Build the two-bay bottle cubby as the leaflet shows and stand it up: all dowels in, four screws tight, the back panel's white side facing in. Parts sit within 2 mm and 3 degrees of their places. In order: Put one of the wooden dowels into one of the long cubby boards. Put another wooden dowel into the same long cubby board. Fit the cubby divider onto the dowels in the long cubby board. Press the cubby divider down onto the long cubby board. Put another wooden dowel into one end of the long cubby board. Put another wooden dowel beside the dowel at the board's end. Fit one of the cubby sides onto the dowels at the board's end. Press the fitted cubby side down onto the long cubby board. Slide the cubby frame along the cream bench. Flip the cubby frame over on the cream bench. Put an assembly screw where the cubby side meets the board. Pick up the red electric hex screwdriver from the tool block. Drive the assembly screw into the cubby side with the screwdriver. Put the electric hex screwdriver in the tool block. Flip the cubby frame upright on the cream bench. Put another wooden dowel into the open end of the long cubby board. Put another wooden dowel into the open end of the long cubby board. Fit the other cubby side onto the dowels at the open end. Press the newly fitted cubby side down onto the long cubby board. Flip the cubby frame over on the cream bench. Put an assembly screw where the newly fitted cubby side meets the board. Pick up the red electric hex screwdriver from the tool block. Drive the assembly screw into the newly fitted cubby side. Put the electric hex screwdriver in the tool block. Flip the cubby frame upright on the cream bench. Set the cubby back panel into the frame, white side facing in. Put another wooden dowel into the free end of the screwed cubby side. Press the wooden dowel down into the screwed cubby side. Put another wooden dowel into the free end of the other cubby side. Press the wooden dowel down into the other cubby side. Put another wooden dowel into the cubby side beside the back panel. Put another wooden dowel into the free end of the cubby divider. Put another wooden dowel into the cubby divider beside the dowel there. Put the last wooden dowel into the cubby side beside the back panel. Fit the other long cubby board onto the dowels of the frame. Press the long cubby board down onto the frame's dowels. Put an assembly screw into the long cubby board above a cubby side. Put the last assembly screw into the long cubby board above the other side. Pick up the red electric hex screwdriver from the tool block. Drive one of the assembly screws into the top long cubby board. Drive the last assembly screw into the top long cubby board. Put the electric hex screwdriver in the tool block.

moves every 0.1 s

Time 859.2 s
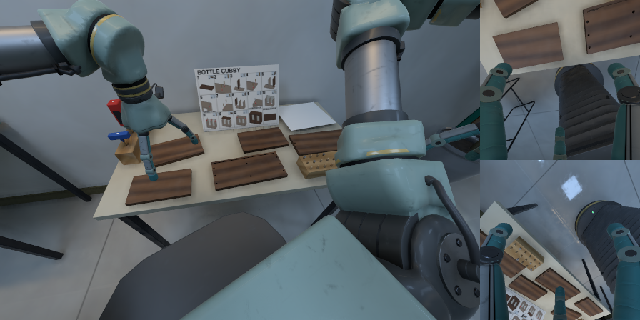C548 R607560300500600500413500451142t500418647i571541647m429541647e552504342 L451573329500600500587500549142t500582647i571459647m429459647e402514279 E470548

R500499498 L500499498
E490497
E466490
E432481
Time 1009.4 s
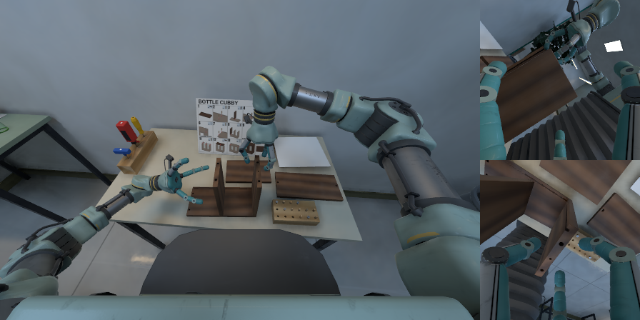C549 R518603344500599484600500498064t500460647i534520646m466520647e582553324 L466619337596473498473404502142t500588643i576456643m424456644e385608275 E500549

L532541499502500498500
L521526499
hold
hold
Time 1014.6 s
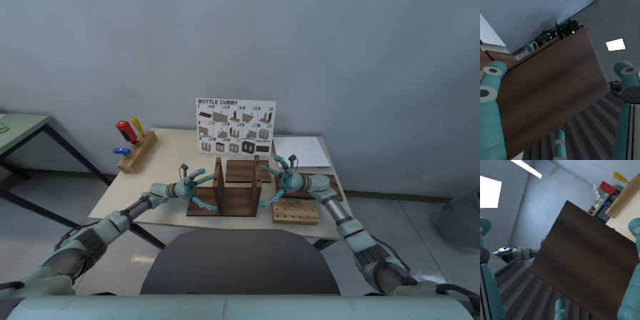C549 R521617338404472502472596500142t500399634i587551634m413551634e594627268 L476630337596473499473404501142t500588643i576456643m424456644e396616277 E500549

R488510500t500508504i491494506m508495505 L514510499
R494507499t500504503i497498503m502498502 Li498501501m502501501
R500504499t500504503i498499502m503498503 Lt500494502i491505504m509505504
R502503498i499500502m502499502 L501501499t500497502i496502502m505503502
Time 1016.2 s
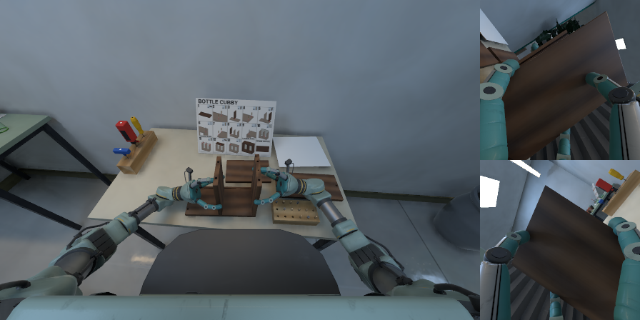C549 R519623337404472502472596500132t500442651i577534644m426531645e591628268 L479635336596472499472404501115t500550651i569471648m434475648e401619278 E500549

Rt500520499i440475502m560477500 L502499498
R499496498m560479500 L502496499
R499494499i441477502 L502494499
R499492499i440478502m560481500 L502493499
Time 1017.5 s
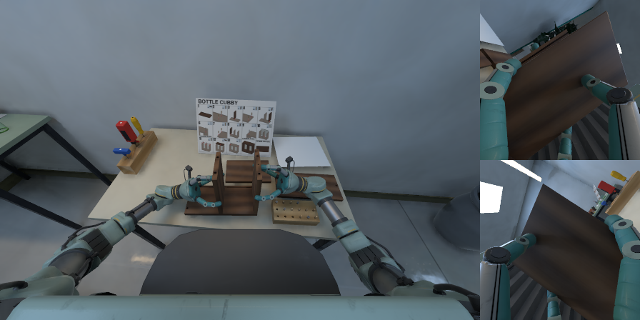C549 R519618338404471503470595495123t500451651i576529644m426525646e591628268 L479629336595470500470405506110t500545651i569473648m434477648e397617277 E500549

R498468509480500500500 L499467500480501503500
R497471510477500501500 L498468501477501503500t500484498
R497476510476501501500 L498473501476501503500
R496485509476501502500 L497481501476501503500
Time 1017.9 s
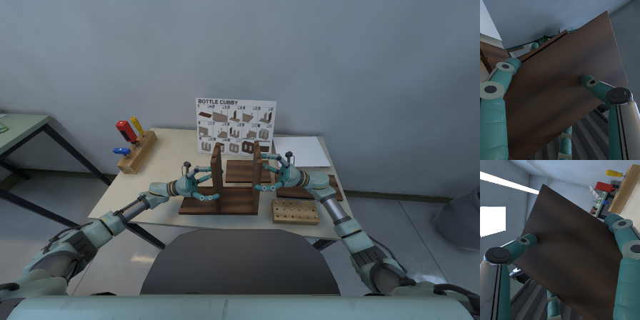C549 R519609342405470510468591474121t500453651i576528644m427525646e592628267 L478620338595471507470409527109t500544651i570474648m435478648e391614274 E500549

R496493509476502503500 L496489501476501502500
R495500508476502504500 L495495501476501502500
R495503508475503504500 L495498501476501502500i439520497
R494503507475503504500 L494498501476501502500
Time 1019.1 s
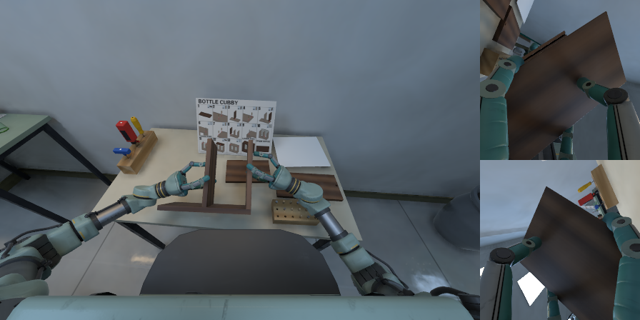C549 R513615349414477545449542425115t500460650i577525644m428524646e591632257 L471619340595483526469455584103t500537650i570479648m435481648e379603270 E500549

R493509500475510505500 L489499500476500501500
R492509499475510504500 L488499500476499501500
R492508498476510503500 L489499500476499502500t500494499
R492506497478510503500 L489498500477499502500
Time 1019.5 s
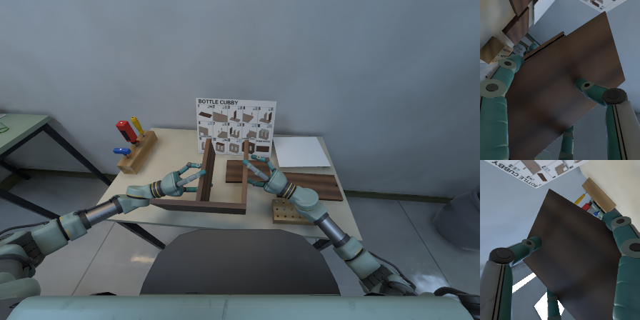C549 R510618350420487559440519422115t500460650i577524644m428523646e596629257 L468620341595491531468478592101t500535650i571480647m436483648e374597270 E500549

R494505496480509503500 L491499500479500501500
R498504497485507502500m559485499 L494499499485500501500
Ri438487502 L497499499
hold
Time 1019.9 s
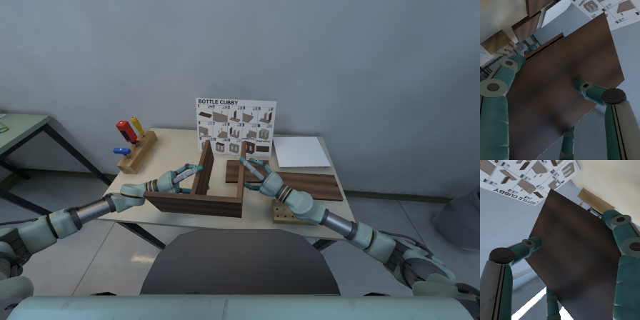C549 R508621349425496566434505425114t500460650i578522644m429522646e609616269 L465620341595497532468494595099t500533650i570481648m435484648e372593270 E500549

Lt500498500
hold
hold
R501498499500500500500 L501498499500500500500
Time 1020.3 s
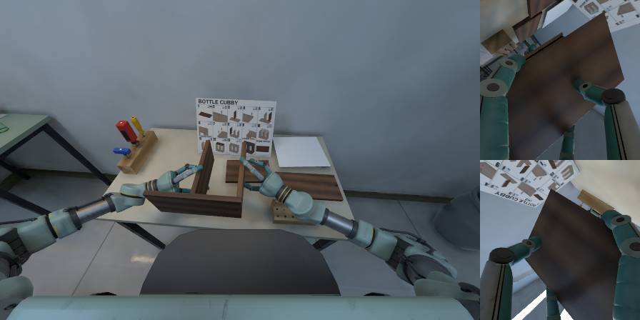C549 R508621349425497566434504425114t500460650i578522644m429522646e610615270 L465620341595498532468495595098t500532650i570482648m435484648e372593270 E500549

Li438513496
hold
hold
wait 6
L500498498
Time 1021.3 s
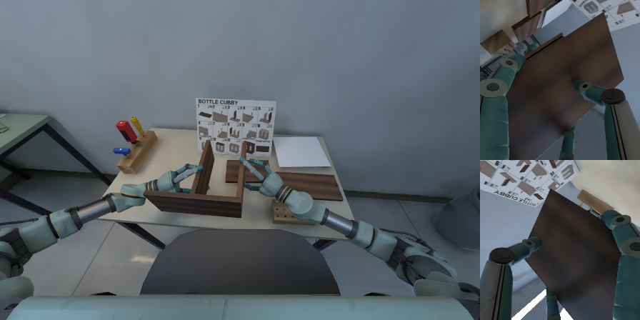C549 R508621349425497566434505425114t500460650i578521644m428521646e610616270 L465620341595497532468495594098t500532650i570482647m435484648e372593270 E500549

hold
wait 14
R501506499501500501500 L501507498501500501500
R499514499503500501500 L501516498502500501500
R500524498503500500500 L502525497503500501500
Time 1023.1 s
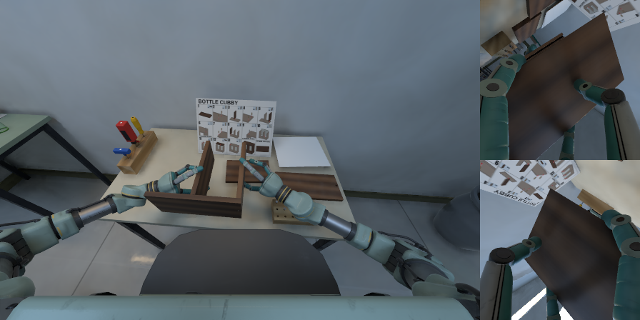C549 R508622349424496565434506425114t500460650i579521643m429521647e607619266 L465622341595496532467493594098t500532650i570482647m435484648e373595270 E500549

R502528498503501500500 L502528497503500500500
R504530498503501500500 L503529497503500500500
R504530498503501501500e443533460 L503529497503500501500
R504529499503501501500e450523471 L503528498504500501500
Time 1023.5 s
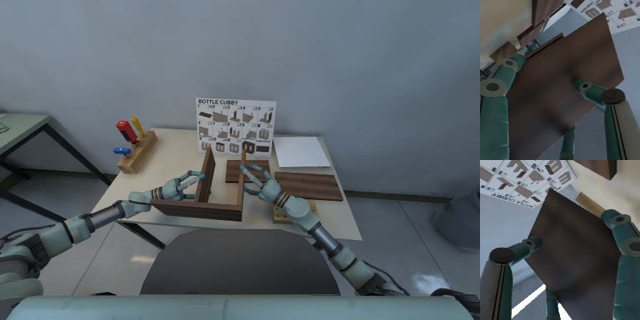C549 R508631349424493565435510425114t500460650i578521643m429521647e589634250 L466632341594494533467489594098t500533650i570482647m435485648e377601270 E500549

R504527499504501501500e456517479 L503526498504500501500
R504514498507501500500e465512486 L503515497507500500500
R505499497512500500500e475507492 L505501497512500500500
R506486497515500500500 L506490496515499500500
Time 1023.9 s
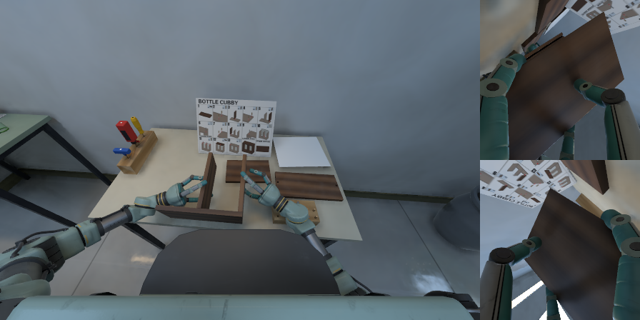C549 R509637349424488564435516426114t500460650i578521643m429521646e576639244 L467638341594492532467482593098t500533650i570482647m435485648e381606269 E500549

R507481497517500500500 L507485496517499500500
R507480497517500500500 L507484496517499500500
R507479496518500499500 L506485496518499500500
R507480496518499499500 L506485496518499499500
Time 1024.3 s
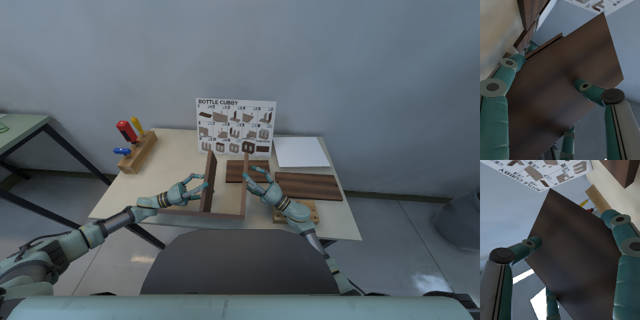C549 R511632348424477560435530430114t500460650i578521643m429520646e573640244 L468635340594485531466465587098t500532650i570482647m435485648e383609268 E500549

R507480497518499499500 L507486496518499499500
R507482497517499500500 L507487497517499499500
R507483496517500500500 L507488497517499500500
R507484495518500500500 L507489497518499500500
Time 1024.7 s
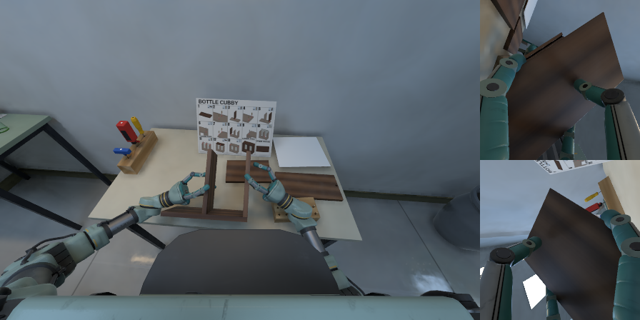C549 R513626347423466554437544437114t500460650i578521643m429520646e571640246 L470631339593478528464448578098t500532650i570482647m435485648e385612268 E500549

R507485495518500500500 L507490497518499500500
R507486495518499499500 L507491497518499499500
R507487495518499499500 L507492497518499499500
R507489495517499499500 L507494497518499499500
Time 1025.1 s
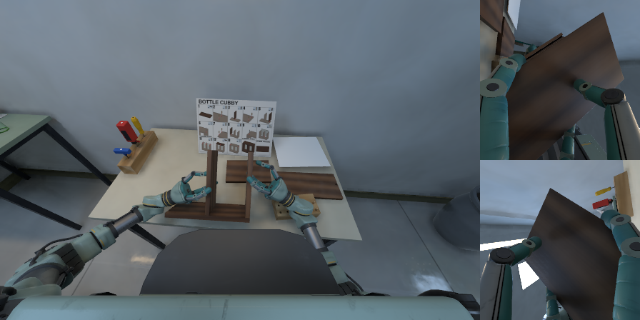C549 R514621345422457545438557446114t500460650i578521643m429520646e571640250 L472628338593471524463434565098t500532650i570482647m435485648e388615268 E500549

R507491495517500500500 L507496497518499500500
R507494495517500500500 L507498498517499500500e510506508
R507497495517499500500 L507499498517499500500
R508501495516499500500 L508501499517499500500
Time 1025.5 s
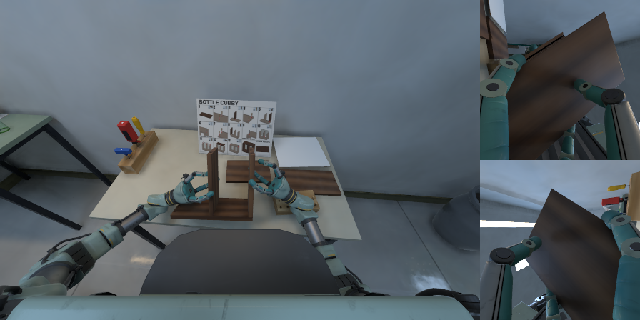C549 R516617345421450535439568459114t500460650i578521644m428520646e572639256 L474627339592465518461423550098t500532650i570482647m435485648e393617271 E500549

R502500502500500500500 L503499502499500500500
Ri438488502 L502497502
R502501503
hold
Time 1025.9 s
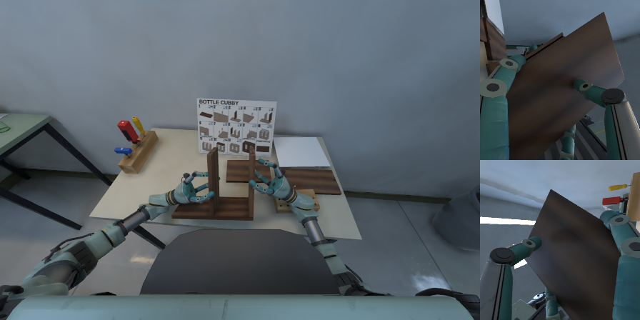C549 R516617345420451534440569460114t500460650i577520644m428520646e572639255 L475627338592464519460423549098t500532650i570482648m435485648e393618271 E500549

hold
R501499499500500500500
hold
hold
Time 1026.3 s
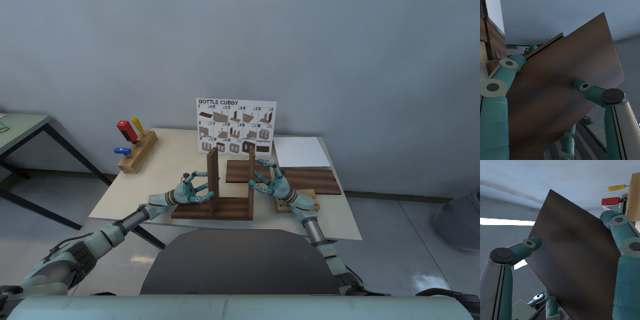C549 R516618344420451535440569459114t500460650i577520644m427520646e572639254 L474627338592465518460423550098t500532650i570482648m435485648e393617270 E500549

hold
R502497499t500497501i442488503m556487500 Lt500501500i443514497m558514492
Rt500494500i451493504m546493502 Lt500508501i453508500m546507497
R502495499t500481497i469503504m527504502 L501496499t500524498i474496501m522494500
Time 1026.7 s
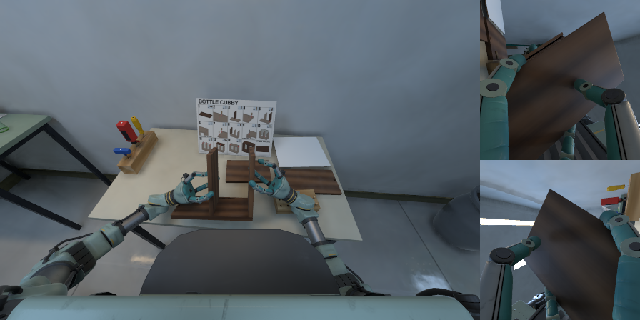C549 R516618344420451535440569459115t500458651i577520644m427520646e572639254 L474627338592465518461423550100t500534650i570482647m435485648e392617269 E500549

R502493499t500486496i471505503m524505501 L500494499t500520497i478493500m518491499
R502492499t500484497i475507503m521508501 L500493499t500522496i482491499m513489498
R501492498t500482498i481508504m516508503 L500492499t500518498i485494501m509491500
R501493498t500476499i487511506m510510505 L500492499t500519500i491493503m502490501
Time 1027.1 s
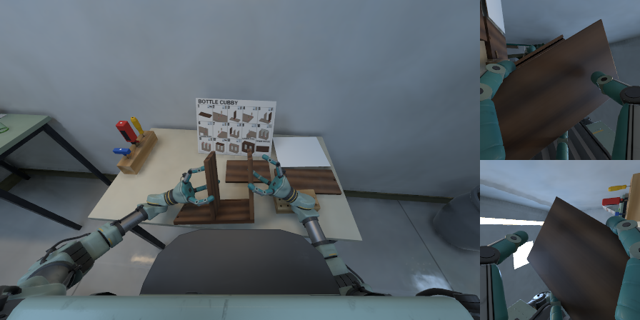C549 R516616344420451534440569459136t500437647i576532642m425535642e572639253 L474626337592465518461423551128t500562647i571465643m434466644e391617269 E500549

R501493498t500487499i479506506m519503506 L500492499t500510500i482500504m511496502
R501494499t500491499i484507507m515504507 L501493498t500508499i487497505m505495503
R500493500t500494499i485506507m515502508 L501494498t500503500i485499505m508500504
R501493500t500485494i492510502m507504504 L501494498500500500500t500510499i492495506m501497504
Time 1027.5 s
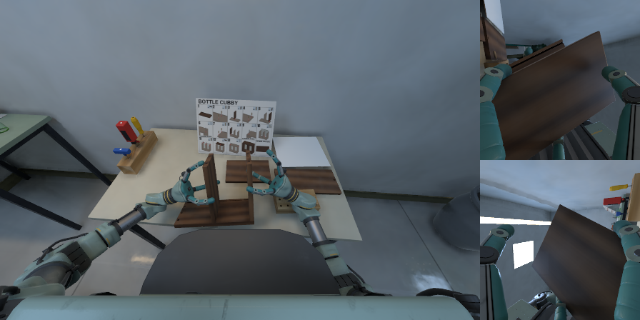C549 R516615343420451534440569460142t500419646i577544643m422548641e573639253 L473625338592466519461423551142t500575647i570459644m431455644e390616269 E500549

R500493499t500492497i489507504m512499506 L502494498t500503500i488499506m506502504
R498493499t500487492i496508498m505501501 L502493498t500510497i494497503m499499501
R497493499t500501500i488501504m513496506 L502493498t500508497i495499503m499499500
R496493499t500494495i495503499m505500501 L502492498i496500502m498499499
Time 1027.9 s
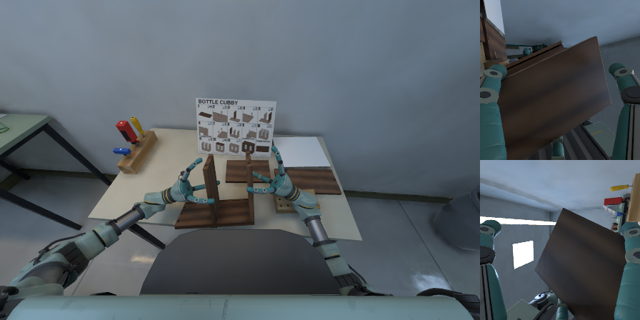C549 R517613344420451534441570460142t500407640i580552640m420552639e573638253 L473623337592466519462423550142t500585645i574452644m427452644e389615269 E500549

R496493499t500492494i499505496m501501498 L502494499m499501500
Ri500505495m500501497 L503495499m500502500
Rt500495496i501501497m498498498 Li494503503m501503501
Ri500499499m498497499 Li495503502m503505503
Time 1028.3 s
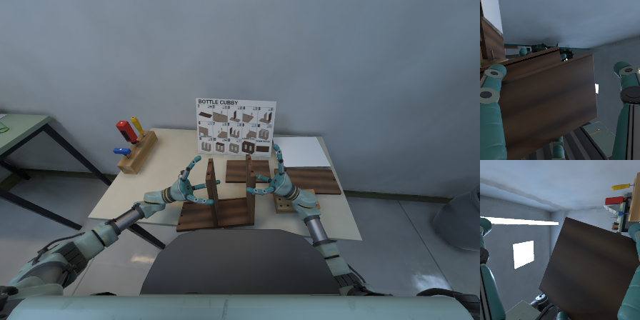C549 R516612344420451534441569459142t500399634i582555635m417554635e573639254 L473622337592466519461423550142t500588643i574453644m422451641e389615269 E500549

Ri502498500m498497500 L501498499m504507503
R500498499i503499499 Li497503501m504507503
Ri503501498m498498499 Li499503500m505507503
Ri502500498 Li500503500m506506503
